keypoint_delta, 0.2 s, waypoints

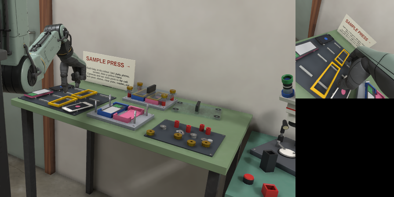R -302 351 1169, 1 100 0, 35 0 94, 41, tips 20 15 149, 19 97 150, 8 52 89, -14 49 79. Camera 431, 3 31 95, 100 -8 0

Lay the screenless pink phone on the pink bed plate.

R483502508507500504487500500t500500500i500500500m500500500r500500499
